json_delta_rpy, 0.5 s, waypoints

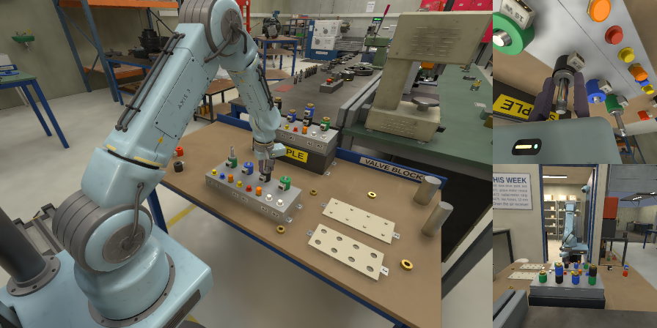R 565 8 112, 1 0 -100, -84 54 0, 30. Base. Camera -3 -343 572, 67 50 -55, 60 -80 0

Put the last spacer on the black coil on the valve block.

{"arm": {"position": {"x": 0.0, "y": 0.1, "z": -0.8}, "grip": 0.63}, "base": {"forward": 0.0, "left": 0.2, "turn_left": 0.0}}
